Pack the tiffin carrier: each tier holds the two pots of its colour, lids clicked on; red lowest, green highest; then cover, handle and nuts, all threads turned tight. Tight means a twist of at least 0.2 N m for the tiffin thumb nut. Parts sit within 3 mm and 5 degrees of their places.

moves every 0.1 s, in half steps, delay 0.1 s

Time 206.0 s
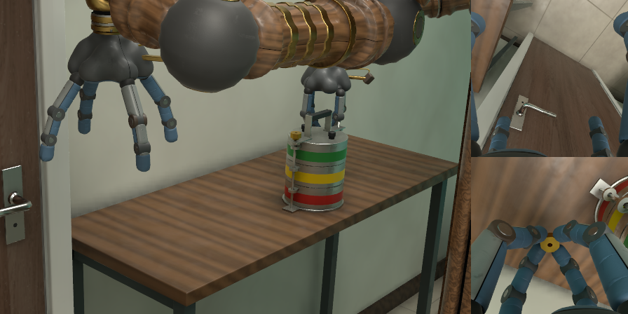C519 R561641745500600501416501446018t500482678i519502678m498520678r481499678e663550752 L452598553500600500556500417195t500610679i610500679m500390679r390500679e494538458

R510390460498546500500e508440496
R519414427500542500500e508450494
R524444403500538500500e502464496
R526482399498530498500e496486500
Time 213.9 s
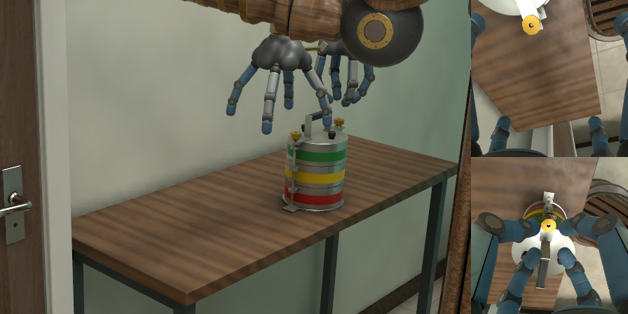C519 R568616718501600500520500402041t500470679i530500678m500531679r470500678e667542751 L527616671500600500596500473195t500610679i610500679m500390679r390500679e456530596

hold
R498498496 L500500496
hold
R500498496
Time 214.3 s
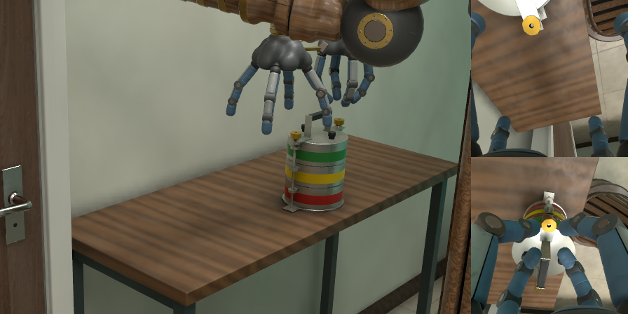C519 R568616718500600500520500402041t500470679i530500678m500531679r470500678e666542751 L527616671500600500596500473195t500610679i610500679m500390679r390500679e456530596

L500498496
hold
Rt500503500i500500501m500500501r500500501
Rt500517500i500501505m500495501r500501505
Rt500541492i499503507m499500508r501502507
Rt500551483i499504508m499502509r501503508
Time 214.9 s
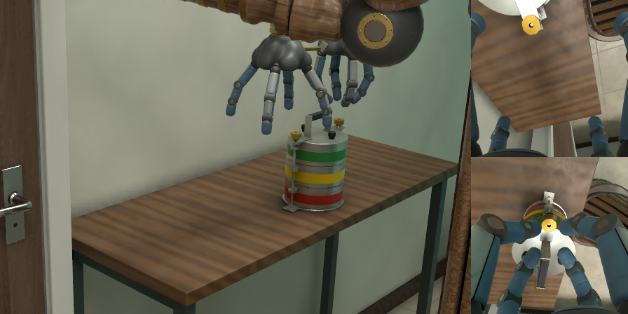C519 R568616718501600500520500402036t500475679i531500680m500530680r469500680e666542751 L527616671500600500596500473195t500610679i610500679m500390679r390500679e456530595

Rt500539483i498504505m499503508
Ri504502504m500498502r496502504
Rt500507495i500501501m500496500r501501501
Rt500501499i499500500m500495498r502500500
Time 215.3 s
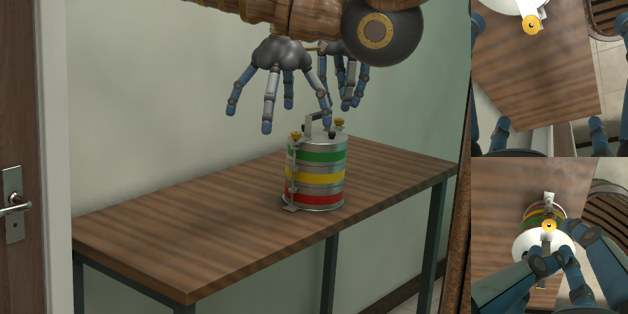C519 R568616718501600500520500402000t500524663i532505689m499533690r468503689e666542751 L527616671500600500596500473195t500610679i610500679m500390679r390500679e456530595

Rt500496503i485499488m500487489r515499488
Rt500485510i494497471m501494470r506497471
Rt500477514i503496452m501503451r495497451
Rt500480513i513496459m501504455r487498459
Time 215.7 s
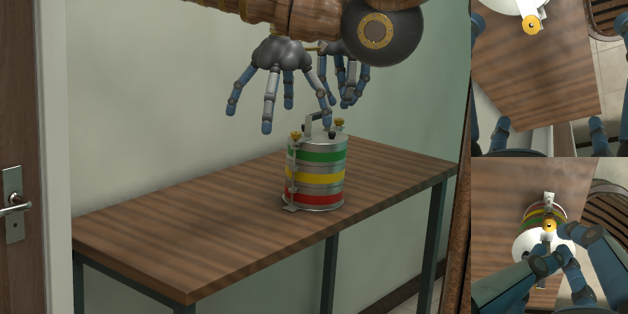C519 R568616718501600500520500402000t500522665i519503670m499531676r481501669e666542751 L527616671500600500596500473195t500610679i610500679m500390679r390500679e456530595

Rt500485510m501501465r488499476
Rt500493504i507499492m500505491r493500493
Rt500496502i505500496m500503496r495500496
Ri503500496m500501497r497500496
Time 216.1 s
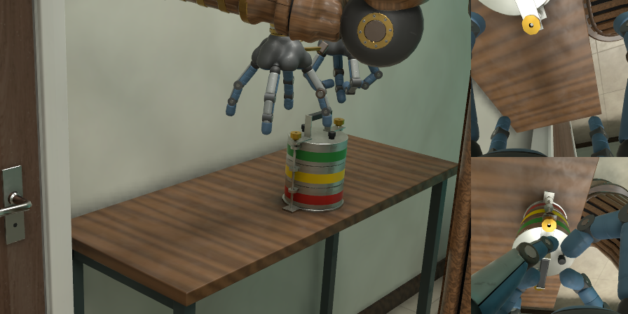C519 R568616718501600500520500402010t500503677i532500636m500533635r468500636e666542751 L527616671500600500596500473195t500610679i610500679m500390679r390500679e456530595

Lt500493503i496500502m500504502r504500502
Lt500459512i478498508m500522509r522499508
Ri500500499 Lt500421509i451497512m499549512r549498512
Lt500394491i436496509m499563509r564497509
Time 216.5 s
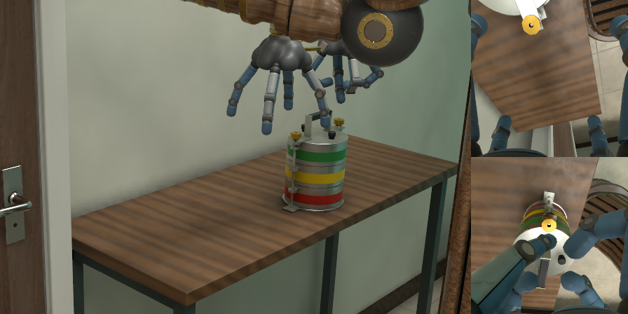C519 R568616718501600500520500402014t500500678i534500633m500534633r466500632e666542751 L527616671500600500596500473183t500598684i604500681m500395681r396500681e456530595

Lt500402469i443496503m499555503r557497503
Lt500439471i468498500m500532500r532498500
Lm500513499r512499499
Lt500495496i496500499m500505499r504500499
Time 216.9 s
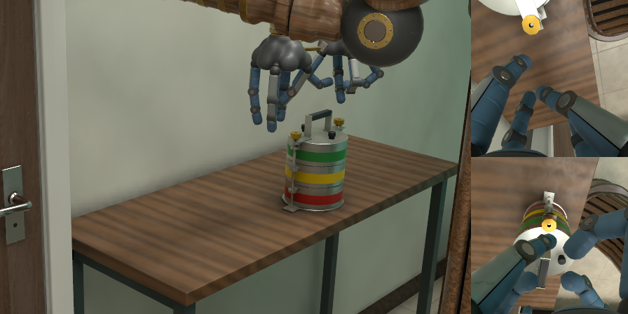C519 R568616718501600500520500402014t500500678i534500632m500534632r465500632e666542751 L527616671500600500596500473001t500479666i540495691m499459691r460496691e456530595

Lt500507505i489501490m500511490r511501491
Lt500515511i491504470m501512471r513503471
Lt500518513i495504451m501505450r505503450
Lt500514509i508504453m501495451r491502452
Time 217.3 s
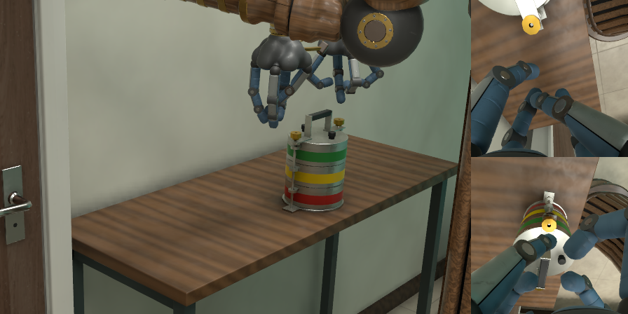C519 R568616718501600500520500402014t500500678i534500632m500534632r465500632e666542751 L527616671500600500596500473000t500479666i525496679m499472681r475498680e456530595

Lt500516510i511502475m501500466r488501475
Lt500507503i508501493m500496487
Lt500508504i505500497m500497496r495501497
Lr497500496
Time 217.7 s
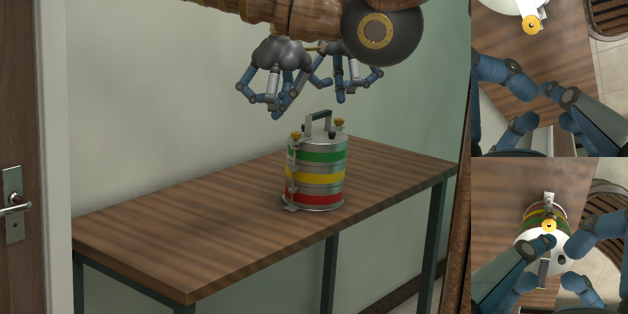C519 R568616718501600500520500402014t500500678i534500632m500534632r465500632e666542751 L527616671500600500596500473007t500494675i532500636m500467636r469500636e456530595

R500500496500496500500 L500500496500498500500m500498498
R500502496500488502500 L500502496500496500500t500501501
R500504498500472502500 L500504496500490500500i500500499e502500504
R502506498502456500500 L500504498500484500500e502498504
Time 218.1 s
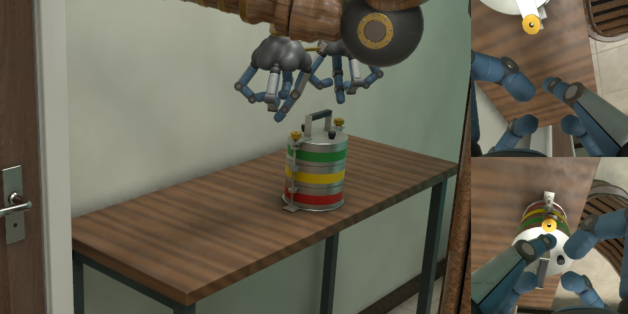C519 R568616718500600500524500403014t500500678i534500632m500534632r465500632e667542751 L527616670500600500597500474014t500500678i534500633m500466632r466500632e456530595

R502506496502444500500 L500506498500480500500
R500506496500436500500e498504502 L500508496502476500500
R500504496500432500500 L502508496502470500500
R500504496500430500500 L502506496500464500500
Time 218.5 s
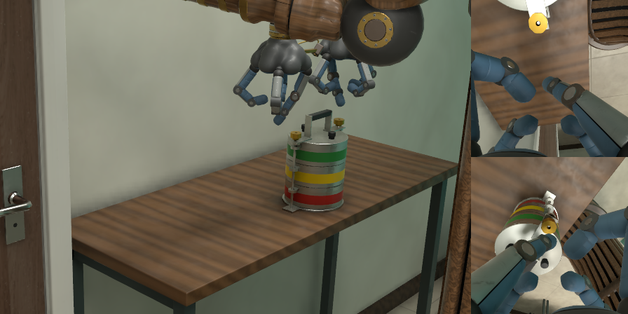C519 R568618718500600500561500421014t500500678i534500632m500534632r465500632e667543751 L527618671500600500599500490015t500500679i534500632m500466632r466500632e456530596

R502506496500428500500 L500508496500464500500
R500506498502428502500e500502500 L500506496500468500500
R500506498502434502500 L500506496500472500500e502498500
R502504498500440500500 L500504496500478500500
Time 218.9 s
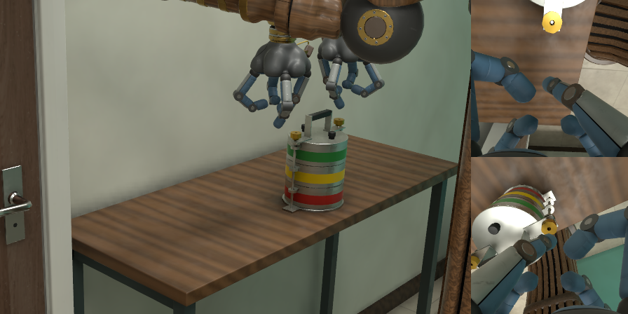C519 R568620718500600500594500465014t500500678i534500632m500534632r465500632e667544751 L527620670500600500599500516015t500500679i534500632m500466632r466500632e456531596

R502504496500452500500 L502504498502484500500
R500508496500468500500 L502508498502490500500
R500506496500484500500 L500506496500496500500
R500502498500494500500
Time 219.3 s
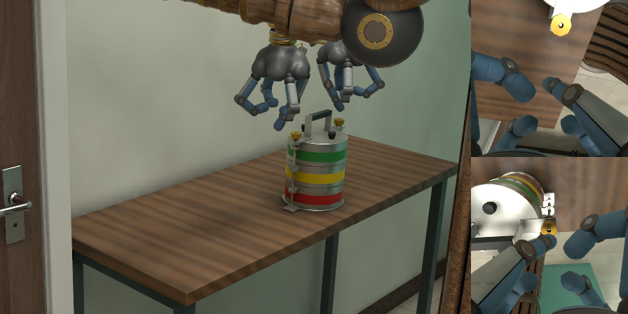C519 R568621718500600500600500502014t500500678i534500632m500534632r465500632e667545751 L527621671500600500596500529015t500500679i534500632m500466632r466500632e457531596

hold
hold
hold
hold
R500508496502490500500
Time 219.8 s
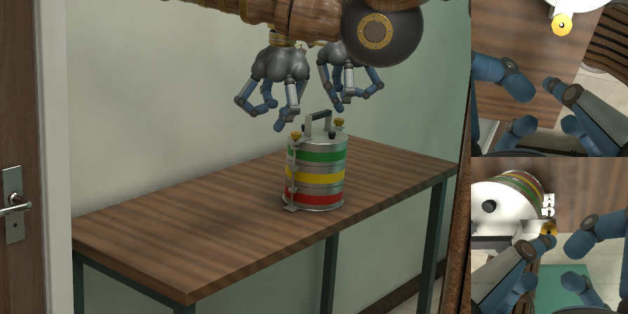C519 R568622718500600500600500505014t500500678i534500632m500534632r465500632e667545751 L527622670500600500595500530015t500500679i534500632m500466632r466500632e457531596

R498518494502480500500
R498526496500486500500e490508504
R498528496500502500500e490514502 Le500504502
R498518498500540500500e496518502
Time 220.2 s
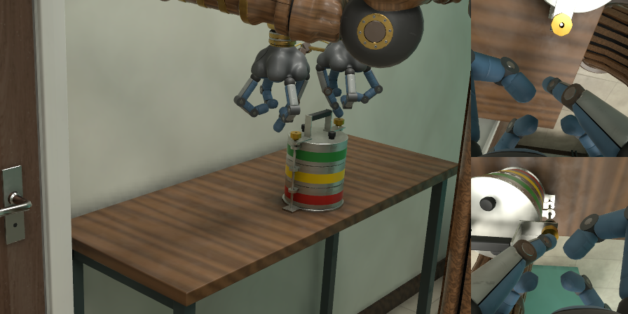C519 R568626718500600500599500514014t500500678i534500632m500534632r465500632e666547751 L527622670500600500596500530015t500500679i534500632m500466632r466500632e457531596

R504514498500578500500
R506512498500594498500
R506512498500596500500
R506512496500596500500t500494504
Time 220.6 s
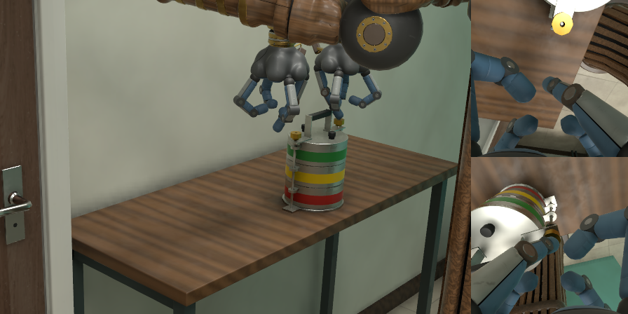C519 R567626718500600501594501466009t500505675i534500632m500534632r465500632e666549751 L527622670500600500595500530015t500500679i534500632m500466632r466500632e457531596

R506512496498596500500
R506512496498596498500t500492505e496524498
R506512494500596498500t500490506e496518500
R504514494500594500500t500489506e498524498
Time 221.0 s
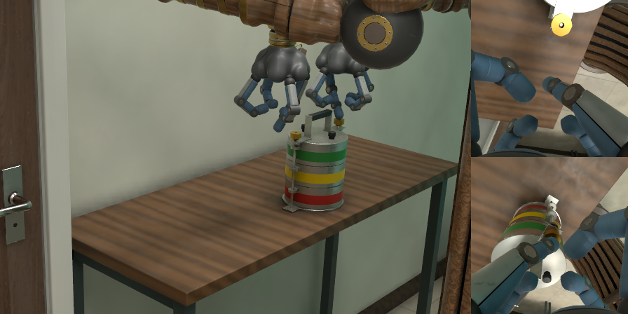C519 R567626719499600500547500412009t500505676i534500632m500534632r465500632e667554750 L527621670500600500596500530015t500500679i534500632m500466632r466500632e457531596

R504514494500594500500t500490505e498528498
R504514494498596500500e496528496
R502514494498596500500t500489506e500526498
R502514494500596500500t500487507e498530498
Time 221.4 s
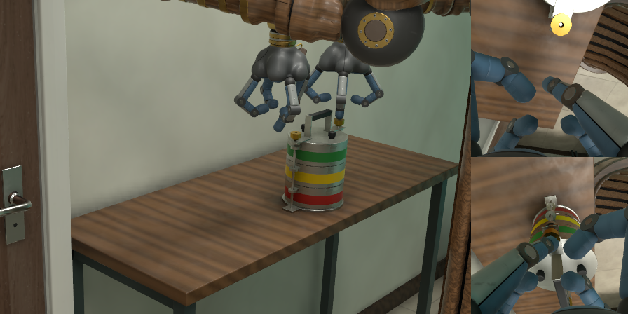C519 R568626718499600500468500405010t500504676i534500632m500534632r465500632e668558750 L527622670500600500596500530015t500500679i534500632m500466632r466500632e457531596

R502514492500596500500t500486507e492532496
R500514494498596500500t500483508e496532496
R502516494498596500500t500483508e498530496
R502516496500596500500t500485507
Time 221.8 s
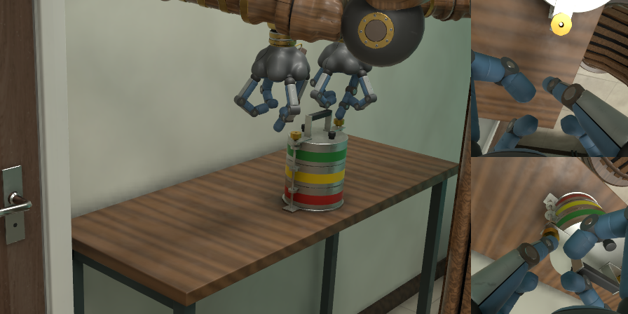C519 R568626718499600501413500451011t500503677i534500632m500534632r465500632e668562749 L527622670500600500596500530015t500500679i534500632m500466632r466500632e456531596

R500516496500594498500
R500516496498594498500
R500516496498596500500t500483508
R500516494500596500500e496534494
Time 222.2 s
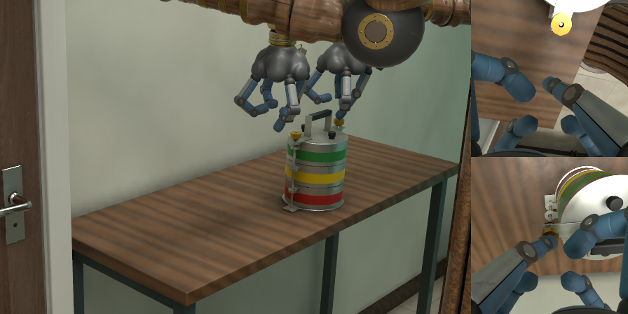C519 R568626718500600500401500512012t500502677i534500632m500534632r465500632e667567749 L527622670500600500596500530015t500500679i534500632m500466632r466500632e457531596

R500516494500596500500t500483508e496530494
R500516496500596500500t500482508e496532494
R500516496498596500500e496536492
R500516496498596500500t500483508e498536492
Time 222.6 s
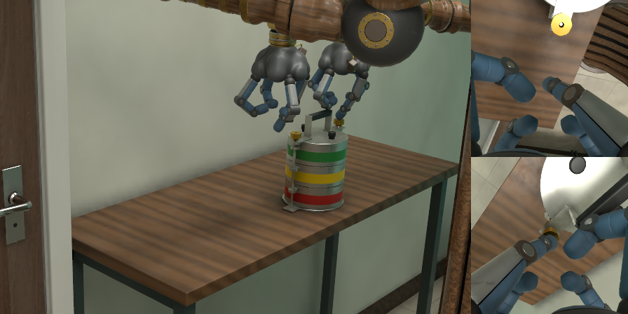C519 R568626717500600501434499575012t500502677i534500632m500534632r465500632e666572748 L527622670500600500596500530015t500500679i534500632m500466632r466500632e457531596

R500516496500596500500t500483509
R500516496500596500500t500482509
R498516496500596500500t500482509
R498516496498596500500t500481509e494536490
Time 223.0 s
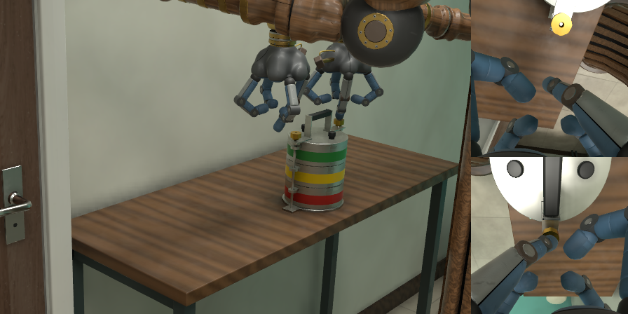C519 R568626717500600501502499600012t500502677i534500632m500534632r465500632e665578746 L527621670500600500596500530015t500500679i534500632m500466632r466500632e457531596

R500516498498596500500t500480509
R500516498500592500500
R500518496500562500500t500479509
R500516496500524500500t500480509
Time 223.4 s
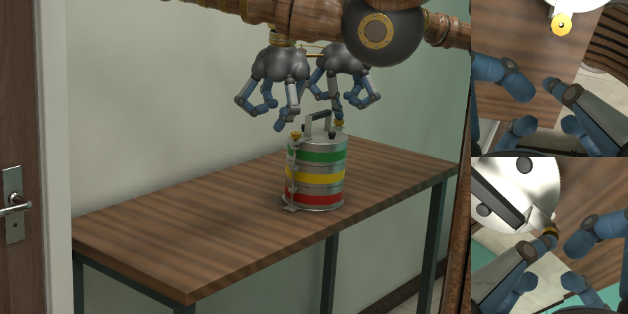C519 R568626717500600500567500574013t500501678i534500632m500534632r465500632e664584745 L527622670500600500596500530015t500500679i534500632m500466632r466500632e457531596

R500516496t500480509
hold
Rt500481509 L500500498500498500500
R500500498t500480510e504478508 L500504498500490500500
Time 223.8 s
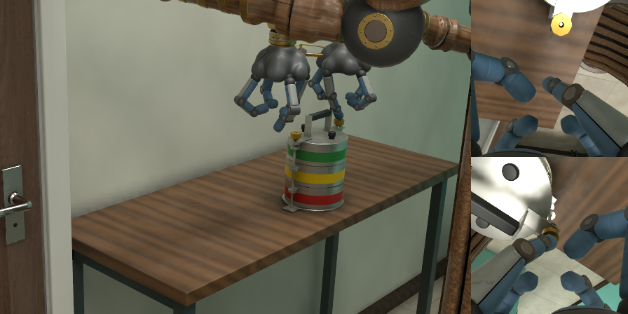C519 R568626717500600501575500567013t500501677i534500632m500534632r465500632e663586744 L527622670500600500595500530015t500500679i534500632m500466632r466500632e457531596

R502482500e509444518 L502510498500480500500
R514482511500478502500e533408517 L514508511
R529492529500450502500t500497501e558388508 L529502529
R544494546500438500500t500512495e566412493 L542498544
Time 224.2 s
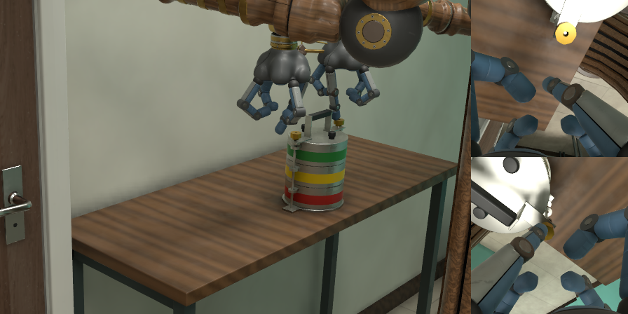C519 R569624720500600501566499575032t500482687i534500632m500534632r465500632e667574747 L529623673500600500592500539015t500500679i534500632m500466632r466500632e457532598

R550496554500436500500t500516493e565454481 L548500552500502502500
R540498544498434500500t500513494e551482482 L540504544502504500500
R527498531500428500500e531490487 L527508529502504500500
R513498514500422500500e516490493 L513516514
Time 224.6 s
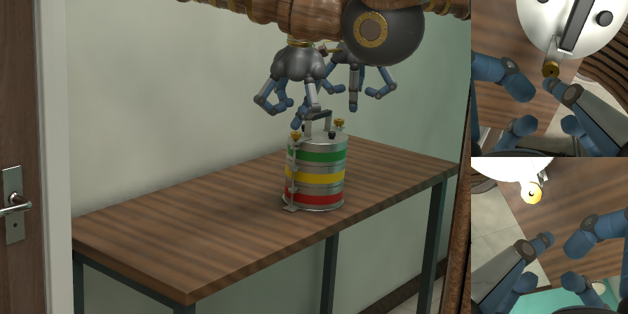C519 R579624731500600500520500598016t500498680i534500632m500534632r465500632e681561744 L538624684500600500593500537015t500500679i534500632m500466632r466500632e464533611

R502498500500416500500t500501499e504486500 L504526502502502500500
R500498496502418500500 L500522496502532500500
R500498498502426500500 L498516492500572500500t500503502e500514502
R500500498500428498500 L496516492498590500500t500505503e502510504
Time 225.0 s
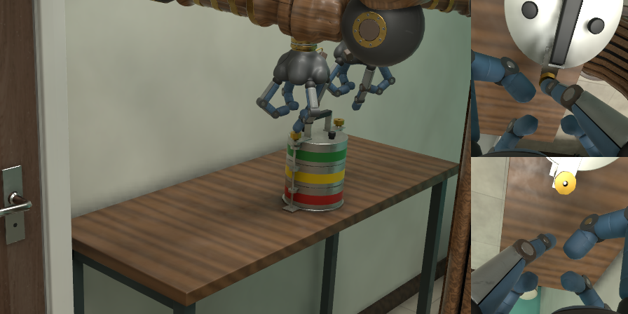C519 R580623732499600500459499591014t500500678i534500632m500534632r465500632e683558744 L540626685500600501598500519011t500496677i534500632m500466632r466500632e466536614

R498500498500428498500 L494514494498594500500e500514502
R498500498500430500500 L492514494500596500500e498510498
R500498498500430500500 L494514494500596500500t500507504e498508498
R500498498500428500500 L494514496500594502500t500508504e500512502
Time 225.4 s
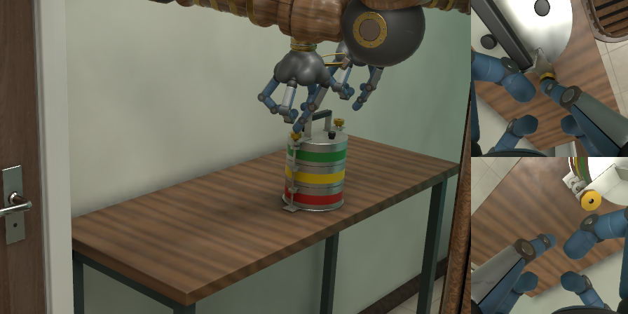C519 R580624732500600500413500550015t500500678i534500632m500534632r465500632e683555744 L540626684500600500581500441011t500496677i534500632m500466632r466500632e466536613

R500498500500428500500 L494516496500594502500t500508504e498514500
R500500500502430500500 L494516496500594500500t500509504e502512504
R500500498502432500500 L494516498498592500500t500510505e500512502
R500498498500432500500 L494516498500590502500t500510505e502514504
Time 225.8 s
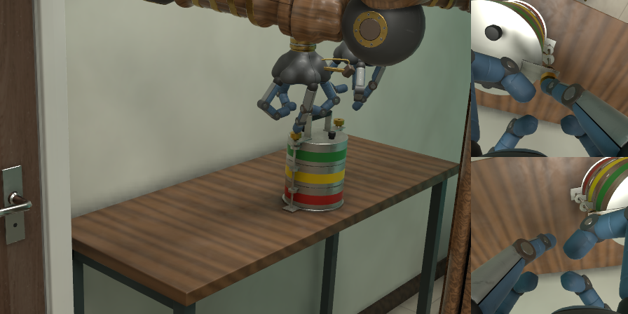C519 R580624732500600501400500497015t500500678i534500632m500534632r465500632e683553744 L539626684500600500523500403013t500498677i534500632m500466632r466500632e465536613

R500498498500432500500 L494516498500590502500t500508505e502512504
R500498498500432500500 L496516498500592500500e502510504
R500500498500432500500 L496516500500592500500t500509505e500514502
R498498498500432500500 L496518500500592500500t500510505e500514502
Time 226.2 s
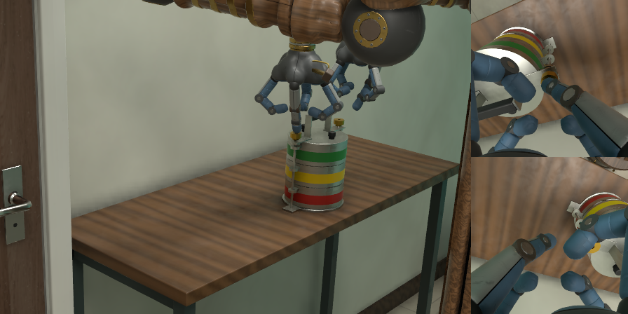C519 R580624732500600500415500447015t500500678i534500632m500534632r465500632e683552744 L539626684500600500455500411013t500498678i534500632m500466632r466500632e465537613

R500498498500430500500 L496518500500592502500t500511505e500512502
R500498498502430500500 L496518500500590502500e500510502
R500500498502432500500 L496518500500590502500e500512502
R500500498500432498500 L498518502500592500500t500511506e500510502
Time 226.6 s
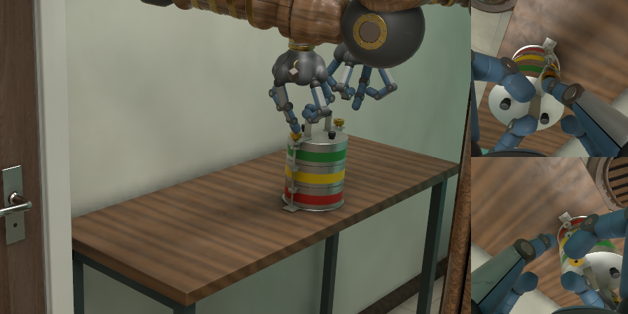C519 R580623732499600501449500414015t500500678i534500632m500534632r465500632e683551744 L538626684500600500412500453013t500498678i534500632m500466632r466500632e465537613

R500498498500432498500 L498518502500592500500t500512506e500510502
R500498500500432500500 L500518502502590500500e500510502
R500498500500432500500 L500518502502590500500t500513506e500512502
R500498498500430500500 L502516502500592500500t500514507e502516506
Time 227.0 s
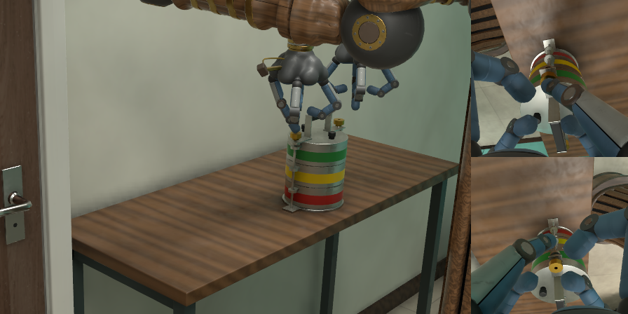C519 R580623732500600500500500400015t500500678i534500632m500534632r465500632e683549744 L538626684500600500402500521012t500498677i534500632m500466632r466500632e465537613

R500500498500430500500 L504516502500594500500t500515507e502514506
R500500498500430500500 L504516500502596500500t500515508e500512502
R502498498500428500500 L504516500502596500500t500516508e500514502
R502498498500428500500 L506516498500596500500e498514500
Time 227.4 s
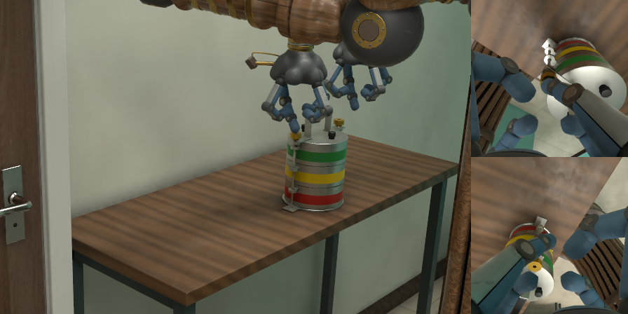C519 R580624732500600500552500415015t500500678i534500632m500534632r465500632e683548744 L538626685499600500441500580012t500497677i534500632m500466632r466500632e465538613

R500500498500428500500 L506516498500596498500t500517508e500512502
R500498498500428500500 L506516498500594498500t500518508e500512502
R500498498500430500500 L504518496500594500500t500519508e498514500
R500500496500430502500 L504516494500596500500t500520509e500514502
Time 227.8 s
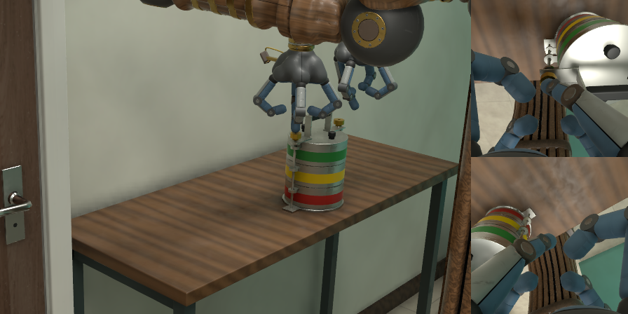C519 R580623732500600500590500455015t500500678i534500632m500534632r465500632e683546744 L538626686499600500509500600012t500497677i534500632m500466632r466500632e466538614

R500498496500434502500 L504516494500590498500t500517509e500514502
R500498498500460500500 L504516496500554498500t500519510
R500498498502486500500 L502516494500518498500t500518509
Lt500521509
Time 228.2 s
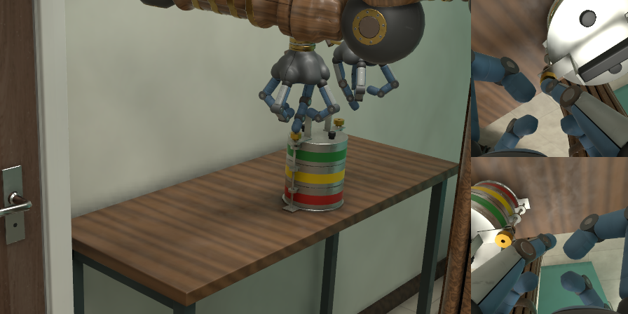C519 R580624732500600500600500493015t500500678i534500632m500534632r465500632e683545744 L539626686499600500557500582011t500497677i534500632m500466632r466500632e466538614

hold
L502514494500500500500t500521509
L500498494t500520509
R498500494500498500500 L498482492500494500500t500518509
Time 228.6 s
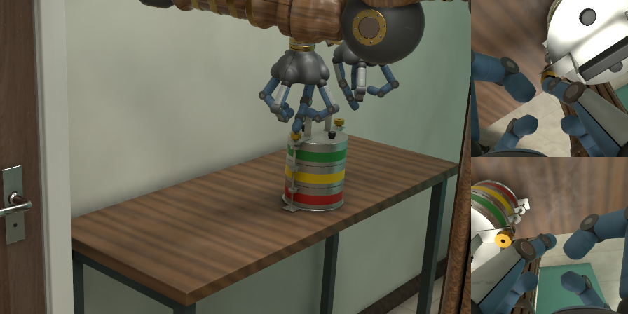C519 R580623732500600501600500493015t500500678i534500632m500534632r465500632e683545744 L538626685499600500557501582015t500500678i534500632m500466632r466500632e465538614

R485498477500492500500 L485484477502462498500t500518508e487490478
R470498459500484500500 L468492457502426500500t500502501e472488455
R458498444500480500500 L456496444500412500500t500487495e466496443
R454498440500478498500 L454498440500410498500t500483493e470498443
